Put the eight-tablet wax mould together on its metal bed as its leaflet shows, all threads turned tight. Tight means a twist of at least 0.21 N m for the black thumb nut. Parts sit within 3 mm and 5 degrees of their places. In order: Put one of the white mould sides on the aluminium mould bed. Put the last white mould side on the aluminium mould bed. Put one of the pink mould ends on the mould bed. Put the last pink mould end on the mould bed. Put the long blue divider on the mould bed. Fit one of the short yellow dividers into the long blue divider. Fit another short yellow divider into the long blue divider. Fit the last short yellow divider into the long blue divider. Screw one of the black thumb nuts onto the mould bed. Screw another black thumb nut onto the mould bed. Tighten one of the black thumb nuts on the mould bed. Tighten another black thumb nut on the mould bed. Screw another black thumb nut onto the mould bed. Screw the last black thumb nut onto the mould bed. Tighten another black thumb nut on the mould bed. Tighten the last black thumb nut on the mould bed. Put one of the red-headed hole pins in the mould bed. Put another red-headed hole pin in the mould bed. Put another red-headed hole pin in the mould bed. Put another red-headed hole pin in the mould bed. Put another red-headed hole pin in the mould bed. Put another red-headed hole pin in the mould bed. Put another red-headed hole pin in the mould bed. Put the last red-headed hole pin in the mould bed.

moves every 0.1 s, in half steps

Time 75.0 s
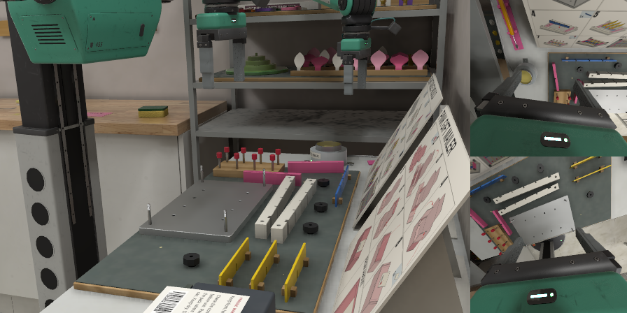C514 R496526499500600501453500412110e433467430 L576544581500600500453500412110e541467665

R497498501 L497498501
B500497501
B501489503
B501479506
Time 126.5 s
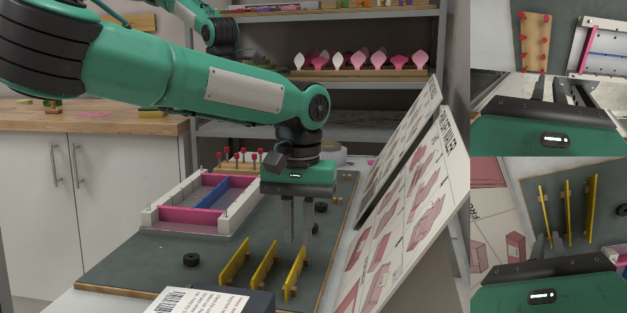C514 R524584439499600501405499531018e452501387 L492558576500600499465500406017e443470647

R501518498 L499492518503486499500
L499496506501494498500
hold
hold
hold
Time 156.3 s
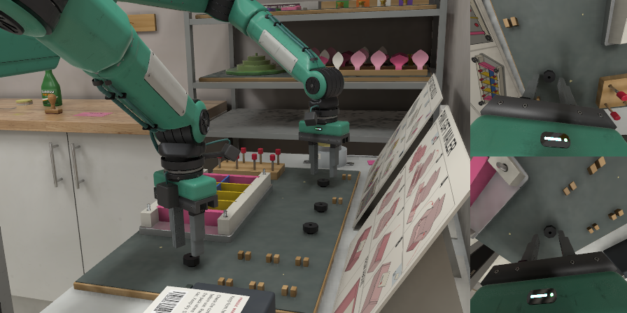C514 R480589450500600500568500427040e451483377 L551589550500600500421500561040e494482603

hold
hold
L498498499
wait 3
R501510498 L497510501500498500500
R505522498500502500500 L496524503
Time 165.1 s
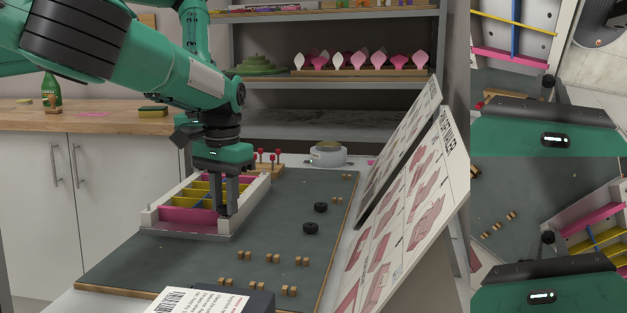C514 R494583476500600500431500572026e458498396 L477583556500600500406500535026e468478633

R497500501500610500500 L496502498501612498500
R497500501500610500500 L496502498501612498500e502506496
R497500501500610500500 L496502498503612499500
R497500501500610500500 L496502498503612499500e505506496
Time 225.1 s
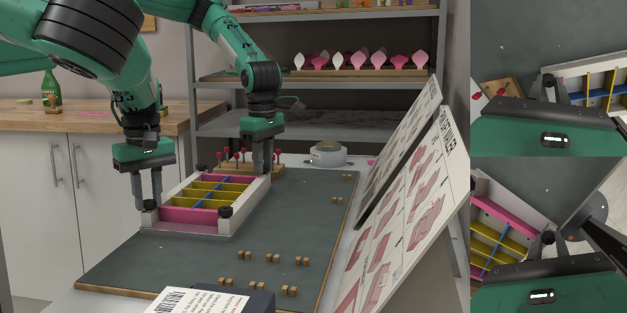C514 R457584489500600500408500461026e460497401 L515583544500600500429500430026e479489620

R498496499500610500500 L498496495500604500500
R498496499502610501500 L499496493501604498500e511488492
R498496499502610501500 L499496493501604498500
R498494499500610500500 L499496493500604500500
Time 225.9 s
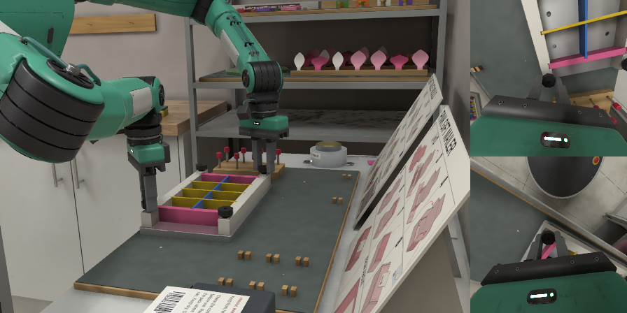C514 R457584488500600500471500596026e447519396 L515583544500600501430499572026e482484619

R497494501503610499500 L495496493500604500500e512486491
R496494503503610499500e466548504 L495496493500604500500
R496494503503610499500 L494496494500604500500
R496492503503610499500 L494496494500604500500
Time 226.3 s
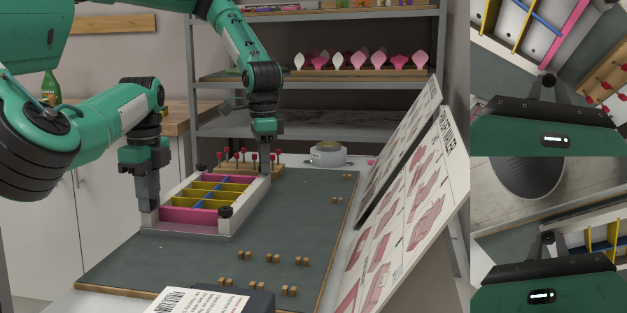C514 R457584488500600500551500586026e438531397 L515584544500600501502499600026e483482618

R498492504503610499500 L494496494500604500500
R498492504503602499500 L493496496500604500500e509488491
R498492504503564499500 L493496496500604500500e510488490
L495496497500598500500e509488491
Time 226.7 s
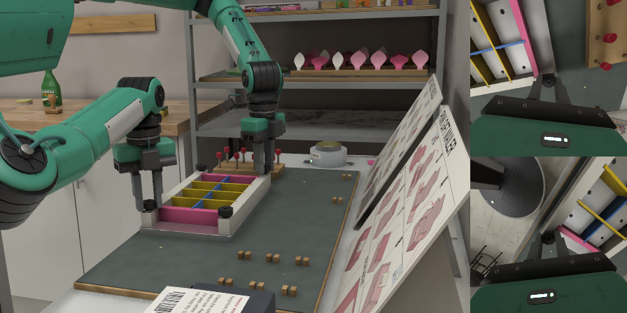C514 R457584488500600500591501542026e429540400 L515584543500600501571500570026e485480616

R500492504503504499500 L495496497500562500500
L495496497500522500500
hold
hold
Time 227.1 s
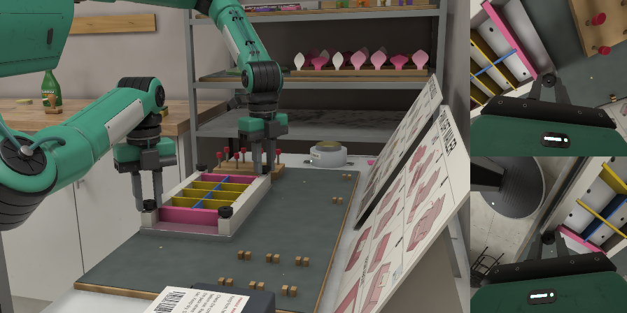C514 R457584488499600500591501541026e429541400 L515584543500600500583500556026e485479616

R499492506503498499511 L494496499500498500511
hold
hold
L499498497500500500500
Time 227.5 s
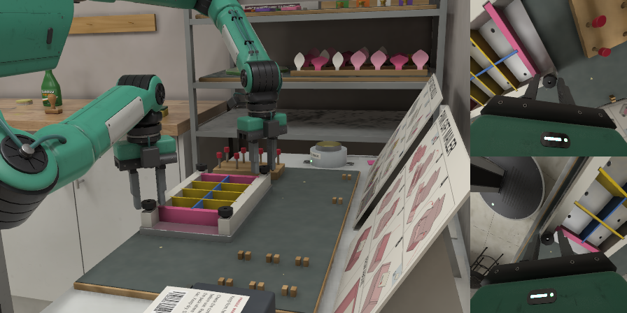C514 R457584489500600501591500541037e429541401 L515583543500600500583500556037e485479616

R496500498500474500500 L499498497500476500500
R496500498500434500500 L498496499500434500500
R498498499499406497500 L497498501500406500500
R498498499499398497500 L497498501500398500500
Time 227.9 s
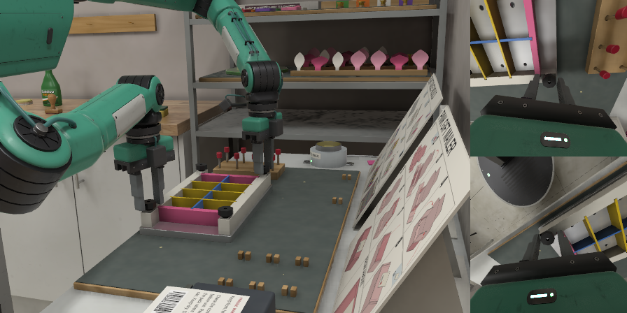C514 R457584489501600500558500581037e435535398 L515583543500600500544500590037e484481617

R496498498500396500500 L498498499500398500500e497510501
R496498498500396500500 L496498498500398500500
R496498498500396500500 L497496496500396500500
R496498498500396500500 L496498498501396498500e497510501
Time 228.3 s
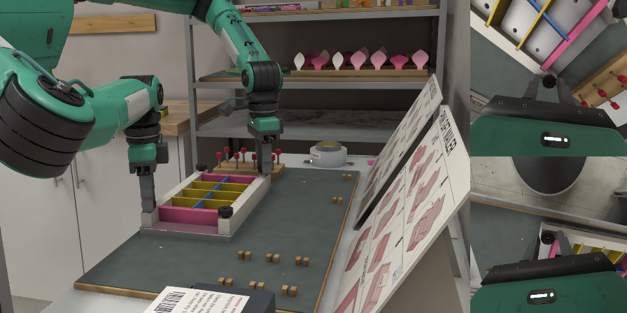C514 R457584488500600500483500599037e444524397 L515583543500600500468500595037e483483618

R498498499500398500500 L498498499501396498500
R498498499500398500500 L498498499500396500500
R498500499500398500500 L498498499500396500500e497510501
R496498498500396500500 L496498500500396500500
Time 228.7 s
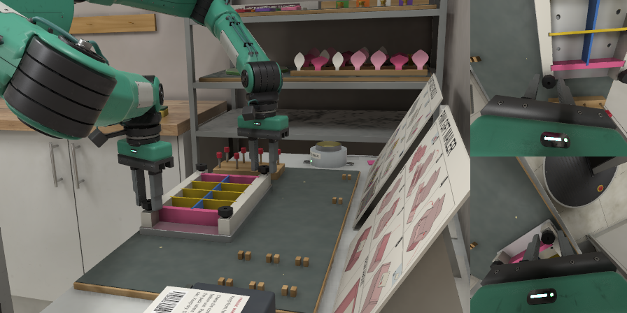C514 R457584489500600500419500558037e451513397 L515583543500600500410500544037e482485618

R496498498500396500500 L496496498500396500500e500504500
R496498498500396500500e530448512 L498496499500396500500
R496498498500396500500 L498496499500398500500
R498498499500396500500 L497498501500398500500
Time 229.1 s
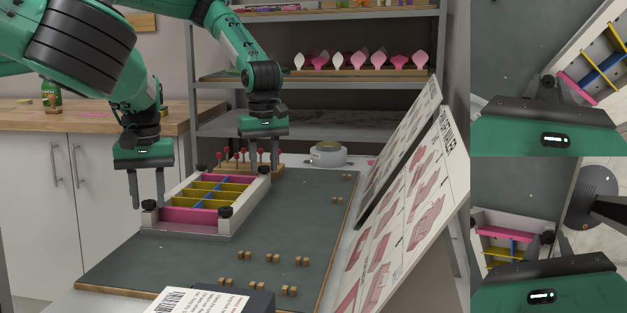C514 R457584489500600500401500483037e457502399 L515583543500600500405500468037e481486619

R498498499500398500500 L498500499500396500500
R497498496500398500500 L498498499500396500500
R496498498500396500500 L496496498500396500500e498508499
R496498498500396500500 L496498498500396500500
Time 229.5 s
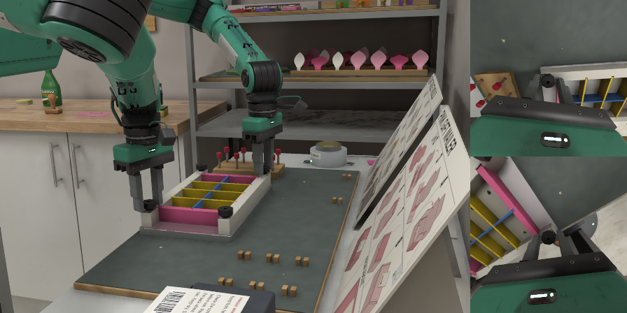C514 R457584489500600500442500419037e462492403 L515583543499600500456500410037e480489620

R498498499500396500500 L499498497501396498500
R498500499500396500500 L498498499501396498500
R498500499500398500500e516454525 L496496498500398500500e497508501
R496498498500398500500 L496498500498398499500
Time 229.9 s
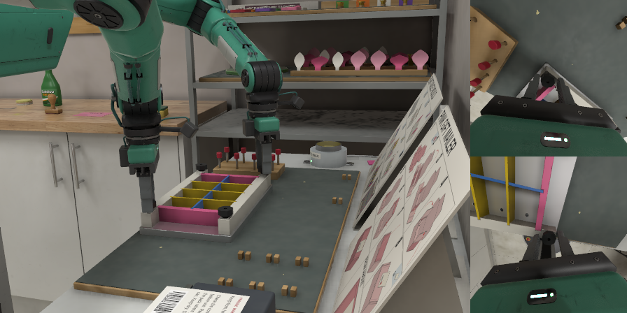C514 R457584489500600500516500401037e465483408 L515583543500600501532501405037e478491620

R496498498500396500500 L498498499500396500500
R496498498500396500500 L498498499500396500500
R496498498500398500500 L498498499500396500500e498508499
R498498499500396500500 L496498498500396500500
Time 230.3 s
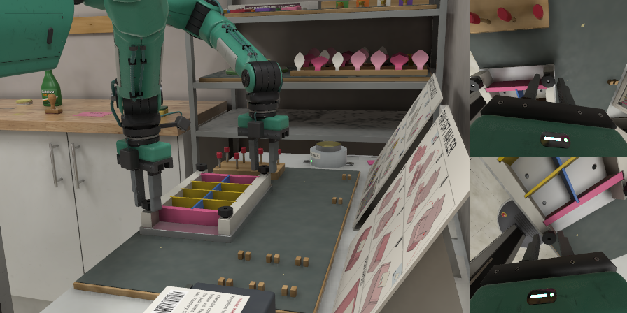C514 R457584489500600500581500442037e468474414 L515583543499600500590501456037e477494621

R498498499500420500500 L496498498501420498500
R498498499500462500500 L496498498501462498500
hold
hold
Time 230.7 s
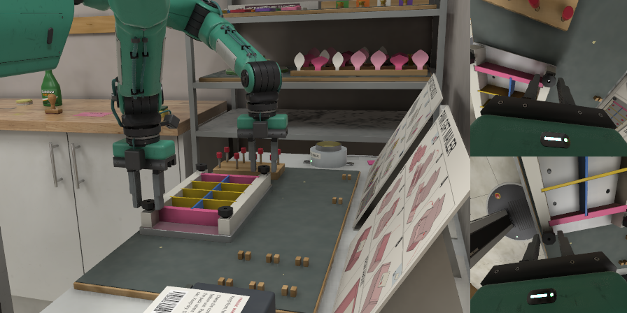C514 R457584489500600500594500466037e469471417 L515583543500600501598500481037e477495621

L498498499500500500500
R496498498500500500463 L498498499500500500463
hold
hold
R498500499
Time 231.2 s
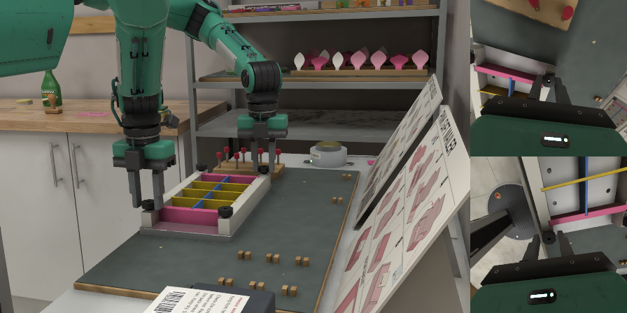C514 R457584488500600500594500466037e469471417 L515583543500600501598500481026e477495621

hold
hold
hold
hold
R496498500500524500500 L498496499500524500500
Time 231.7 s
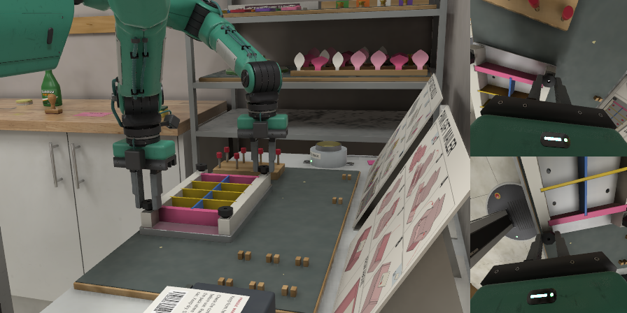C514 R457584488500600500594500465026e469471417 L515583543500600501598500481026e477495621

R496498500500564500500 L498496499500566500500
R496498500500594500500 L498496499500594500500e508486498
R497498501500604500500 L498496499500602500500
R497498501500604500500 L498496499500604500500
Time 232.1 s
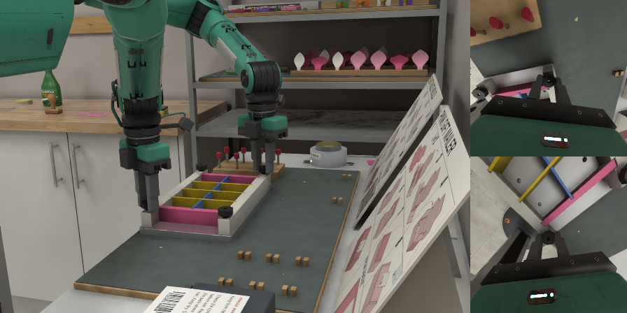C514 R457584488500600500557500418026e467477412 L515583543500600501570501428026e477493621

R497498501501604498500 L501496498500604500500
R497498501501604498500e488536475 L501496498500604500500e511486492
R497498501500606500500 L501496498500606500500
R497498501500606500500 L499496497500606500500
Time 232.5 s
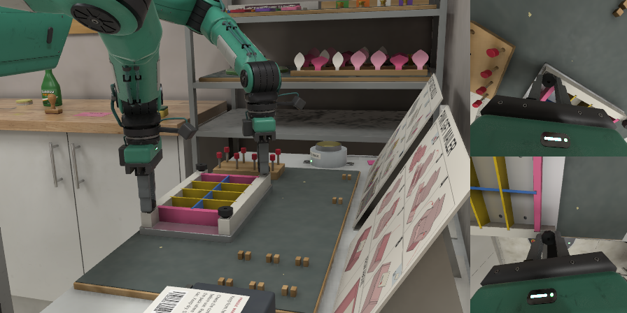C514 R457584489500600500483500401026e465485407 L514583544500600500498500400026e478490620

R498498499500606500500 L500496496500604500500
R498498499500604500500 L500496496500604500500e512490491
R498496499500604500500 L500496496500606500500
R498496499500604500500 L500496496500606500500
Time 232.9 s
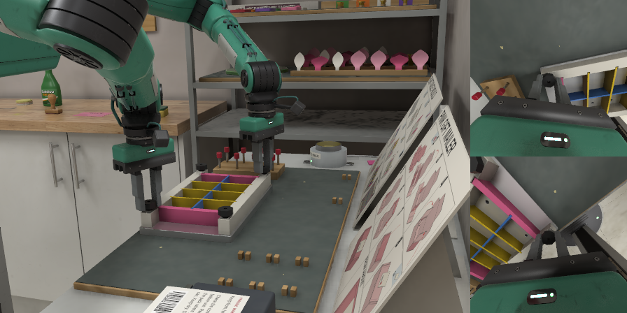C514 R457584489500600500418500442026e460495402 L515584544500600500428500430026e480488620

R498496499500604500500 L498496495500604500500
R497496501500604500500e480540487 L499496493500604500500e513488489
R497496501502604501500 L499496493501606498500
R497496501502604501500 L498496492501606498500
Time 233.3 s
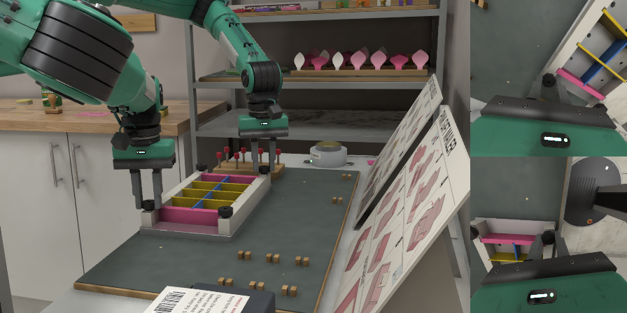C514 R457584488500600500402500517026e456505398 L515584544500600500400500502026e481486619

R497496501502604501500 L497496494500604500500
R497496501502604501500 L497496494500604500500e512488491
R497496501502604501500 L495496493500606500500
R497494501502602501500 L495496493500606500500
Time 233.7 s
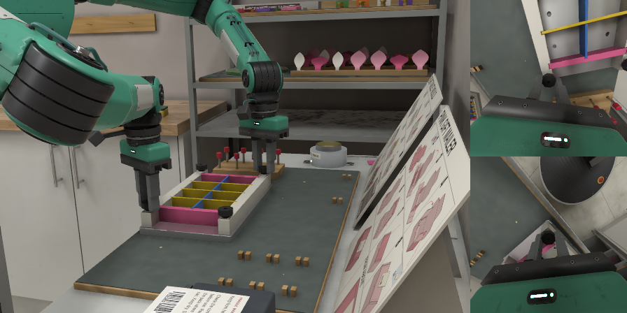C514 R457584488500600500443500582026e449516397 L515584544500600501430499572026e482484618

R497494501503604499500e469542499 L495496493500606500500
R497494501503604499500 L494496494500604500500
R496494503503604499500 L494496494500606500500
R498494504503604499500 L494496494500606500500e508490493
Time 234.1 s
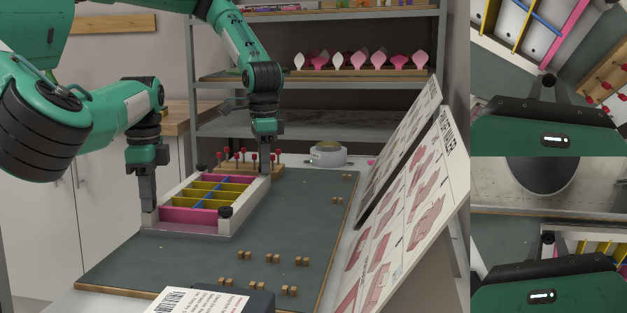C514 R457584488500600500517500598026e441526397 L515584544500600501502499600026e483482618

R498494504503604499500 L493496496500606500500e513484489
R498494504503602499500 L493496496500604500500
R498494504503602499500 L495496497500604500500
R498494504503580499500 L495496497500582500500
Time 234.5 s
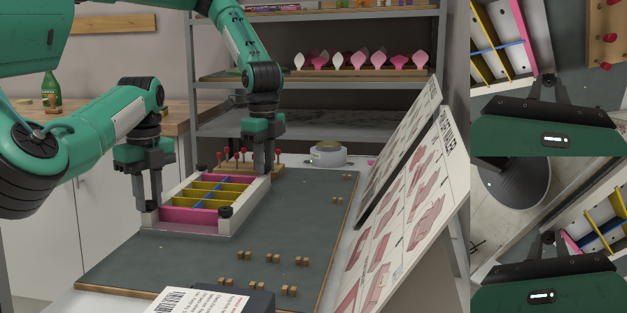C514 R457584488500600500581500558026e432538399 L515584543500600501572500570026e485480616

R500494504503540499500 L495496497500540500500
L494496499500510500500
hold
hold
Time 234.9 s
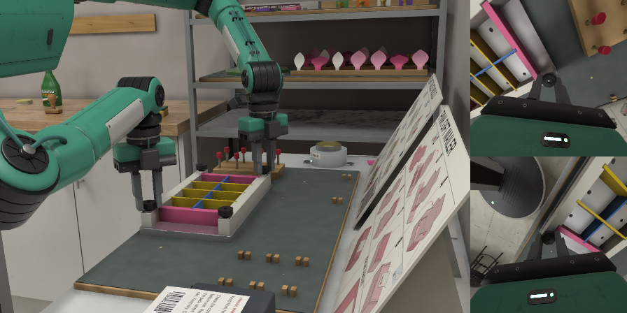C514 R457584488500600500591501542026e430540400 L515584543500600500583500555026e485479616

R500494504503498499511 L494496499500500500511
hold
hold
L498496499500498500500
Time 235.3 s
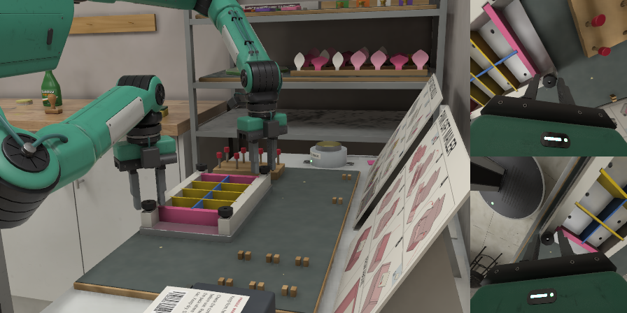C514 R457584489500600500590500543037e430540400 L514583544500600500583500555037e485479616

R497498496500476500500 L499498497500474500500
R497498496500434500500e533462486 L499498497500434500500
R498498499500406500500 L498498499500406500500
R498500499501398498500 L498498499500398500500e498510499
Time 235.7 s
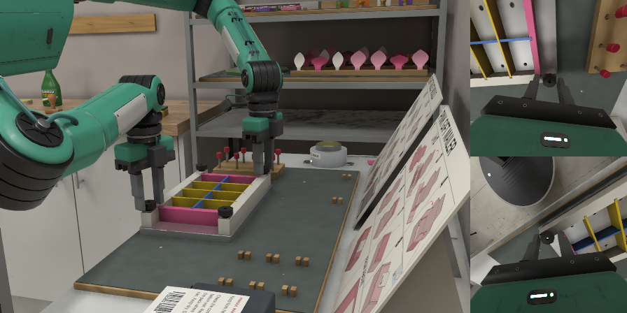C514 R457584489500600500557500582037e436534398 L515583543500600500544500590037e484481617

R496500500501396498500 L497498501500396500500
R496498498498396499500 L498496499501396498500
R496498498498398499500 L496496498500396500500e497510501
R498498499500398500500 L496498498500398500500
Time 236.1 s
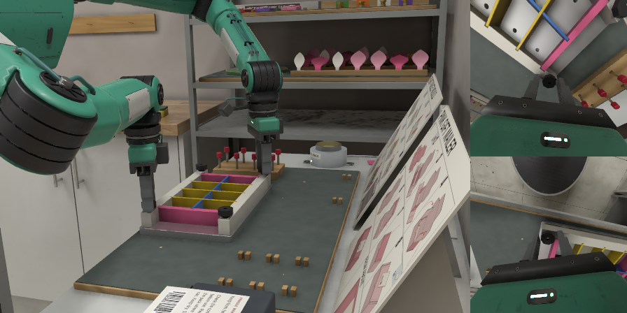C514 R457584489500600500483500599037e444523397 L515583543500600500468500595037e483483618

R498498499500396500500 L498498499500396500500
R496498498500396500500 L498498499500396500500e497510501
R496498498500396500500 L498498499500396500500
R496498498500396500500 L496496498501396498500
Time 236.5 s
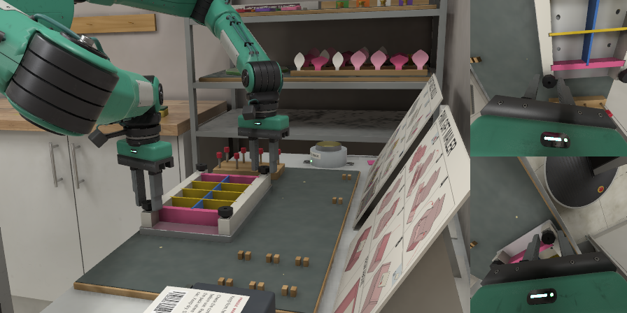C514 R457584488500600500418500557037e452512397 L515583543500600500410500544037e482485618

R496498500500396500500 L496498500500396500500e498508499
R497498501500398500500 L497498501500398500500
R498498499500398500500 L498498499500398500500
R498498499500396500500 L496498498500396500500
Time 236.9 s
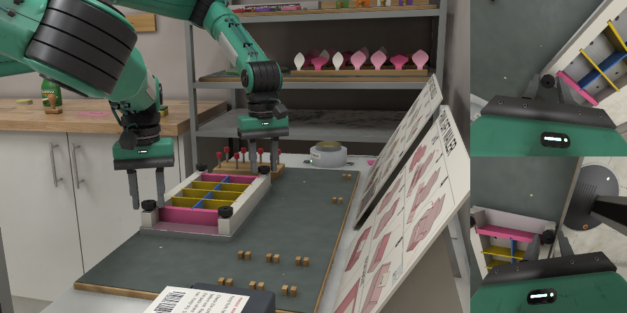C514 R457584489500600500402500482037e457502400 L515583543500600500405500469037e481487619

R496498498500396500500 L498496499500396500500e498508499
R497498496500398500500 L498498499500396500500
R497498496500398500500 L498496499500396500500
R498498499500396500500 L496498500500396500500
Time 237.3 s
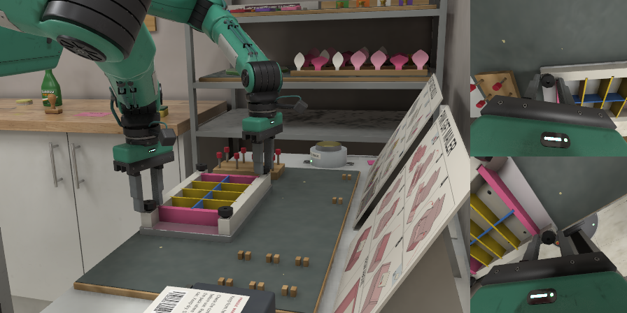C514 R457584488500600501443501418037e462492403 L515583543500600500456500410037e479489620

R497498501500396500500 L498498499500396500500e498508499
R496498498500396500500 L498498499500398500500
R497500496500396500500 L497496496500398500500
R498500499500398500500e515456531 L496498498500396500500
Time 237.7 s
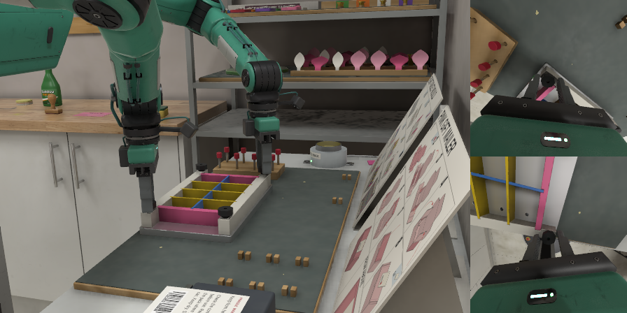C514 R457584488500600501517501402037e465483408 L515583543499600500531501405037e478491620

R498498499500396500500 L496498498501396498500
R496496498500396500500 L498498499501396498500e498508499
R496498498500396500500 L498498499500396500500
R496500498500396500500 L498496499500396500500
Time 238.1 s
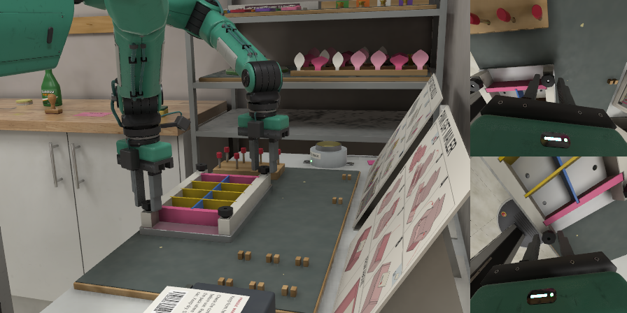C514 R457584489500600501582500443037e468473414 L515583543499600501589501455037e477494621

R498498499500420500500 L496498498500420500500
R498498499500462500500 L496498498498462499500
hold
hold
R496498498
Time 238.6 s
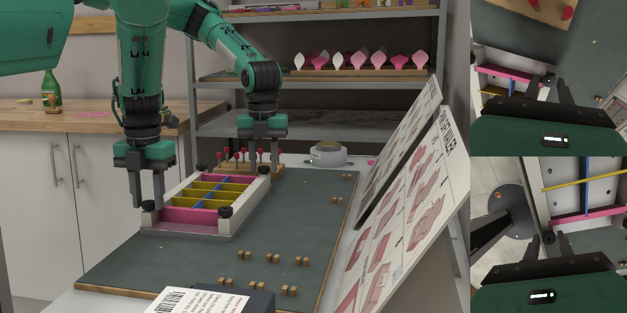C514 R457584489500600500594501467037e469470417 L515583543500600500598500481037e476495621

L498498499
R498498499501500498463 L498498499501500498463
hold
hold
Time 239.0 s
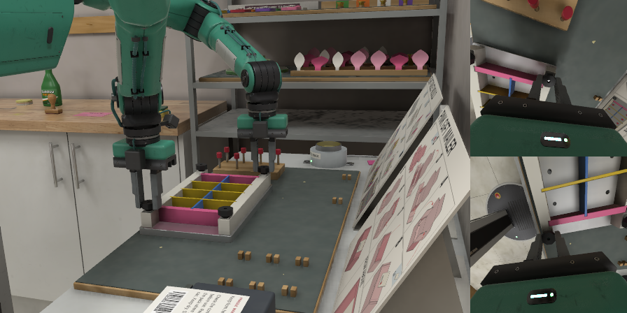C514 R457584489500600501594500467026e469470417 L515583543500600500598500481026e476495621

hold
R496500498500508500500 L498498499500508500500
R496498500500544500500 L498498499500544500500e510490494
R496498500500582500500 L498498499500582500500
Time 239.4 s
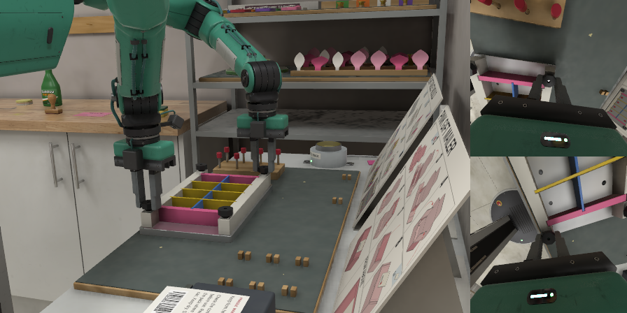C514 R457584489500600501584500446026e468471416 L515583543500600500591500459026e477494621

R496498500500600500500 L498498499500600500500
R496498500500604500500 L498498499500602500500
R496498500502606501500e489538474 L498498499500604500500
R497498501502606501500 L499498497500604500500e511488492
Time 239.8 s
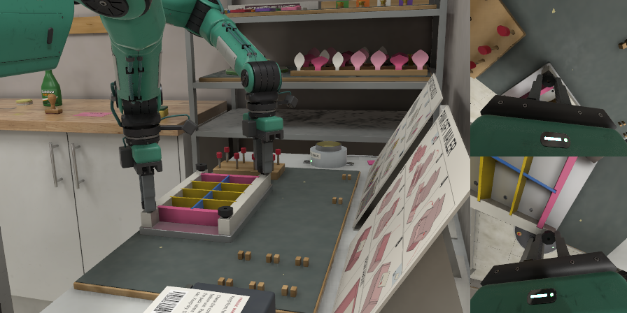C514 R457584489500600500522500403026e466480410 L515583544500600500536500407026e478492621

R497498501502604501500 L499498497501604498500
R497498501502604501500 L499498497501604498500
R497498501502606501500 L499496497501604498500
R497498501502606501500 L500496496501606498500e512490491
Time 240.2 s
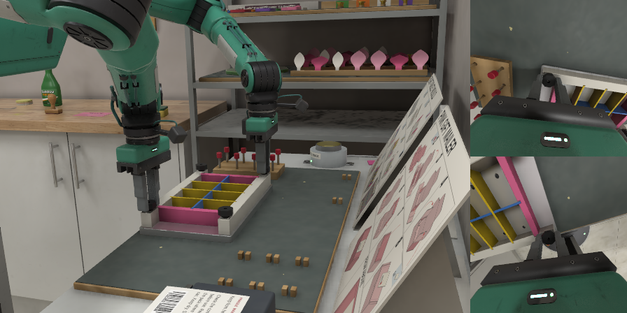C514 R457584488500600500447500415026e463489405 L515583544500600500460500408026e479490620

R497498501502604501500 L500496496500604500500
R497498501502606501500e481542481 L500496496500604500500
R497496501502604501500 L498496495501604498500
R497496501503604499500 L498496495501606498500
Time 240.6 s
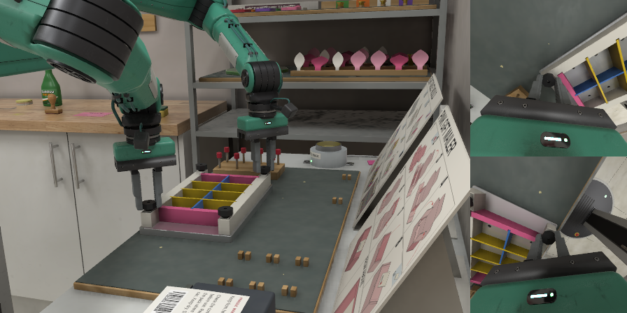C514 R457584488500600500403500477026e459498401 L515583544499600500407500463026e480488620

R497496501503606499500 L498496495501606498500e512488491
R497496501503606499500 L498496495500604500500
R497496501503604499500 L497496494500604500500
R497496501501604498500 L497496494500604500500
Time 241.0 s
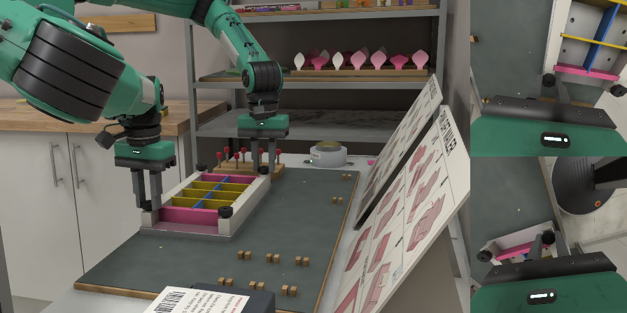C514 R457584488500600500415500553026e454509398 L515583544499600501408499540026e481486619

R497496501501604498500e473544495 L497496494498604499500e509488491
R499496502501604498500 L497496494498604499500
R499496502501606498500 L497496494500604500500
R499496502501606498500 L494496494500604500500
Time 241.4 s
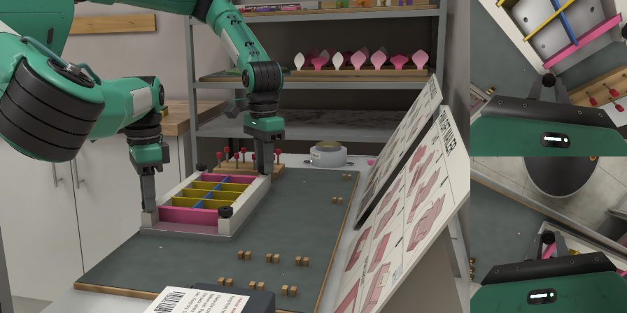C514 R457584488499600500478500598026e447519396 L515584544500600501463499593026e483483618

R499494502501604498500 L494496494500606500500e508490493
R499494502501604498500 L494496494500606500500e508488493
R499494502501606498500 L494496494500604500500e509490491
R499494502501604498500 L495496497500604500500e510490490
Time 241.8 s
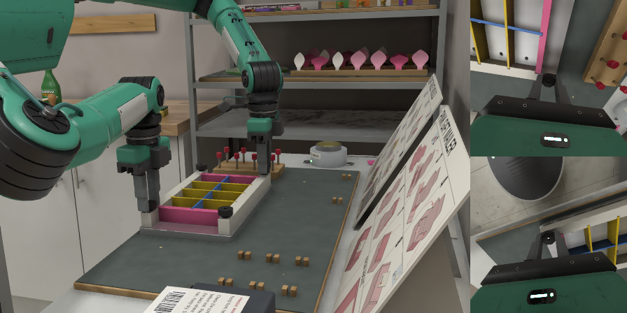C514 R457584488500600500554500584026e438530397 L515584544500600501539499592026e484481617

R499494502501604498500 L495496497500604500500
R501494503502598501500e465542515 L495496497500598500500
R501494503502562501500 L495496497500560500500
L495496497500520500500
